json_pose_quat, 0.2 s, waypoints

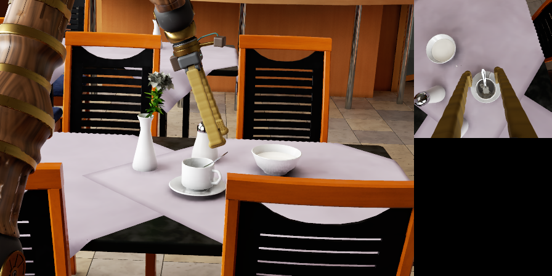R 836 -343 155, -3 -37 -93, -100 9 0, 69. Camera -817 -318 666, 95 0 -30, 1 -100 4
{"arm": {"position": [0.836, -0.343, 0.155], "rotation": [0.137, 0.664, -0.724, 0.127], "gripper": 0.069}}

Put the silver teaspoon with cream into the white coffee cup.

{"arm": {"position": [0.836, -0.346, 0.195], "rotation": [0.112, 0.668, -0.728, 0.102], "gripper": 0.091}}
